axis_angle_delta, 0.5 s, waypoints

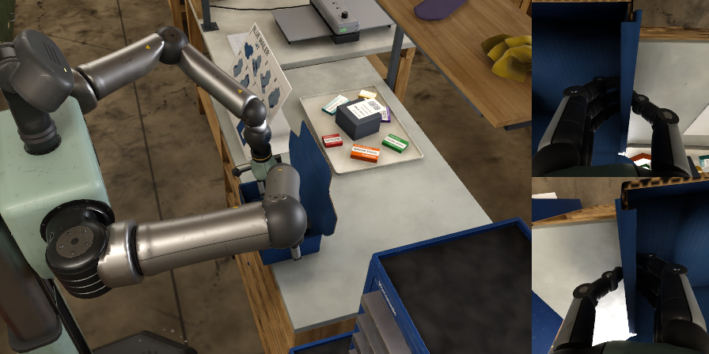R 563 -93 33, 13 -2 -99, 13 99 0, 4, tips 0 -2 143, 23 20 145, 0 20 145, -23 20 146. L 596 154 36, 13 -3 -99, 19 98 -1, 4, tips 0 16 144, 23 -8 143, 0 -6 143, -23 -4 143. Base. Camera 156 -859 1225, 27 64 -72, 92 -40 -1

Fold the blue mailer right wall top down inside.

right position: 0.7 -9.3 0.1; rotation: 0.66 -0.52 0.54 0.7; gripper: 0.1; thumb: 0.0 1.5 -0.9; index: 0.0 -0.8 -0.2; middle: 0.0 -0.7 -0.2; ring: 0.0 -1.1 -0.3
left position: 0.3 -9.9 0.2; rotation: -0.49 -0.29 0.82 0.7; gripper: 0.0; thumb: 0.0 -1.8 -0.7; index: 0.0 0.5 -0.2; middle: 0.0 1.1 -0.5; ring: 0.0 1.0 -0.5
base: 0.0 0.0 0.0
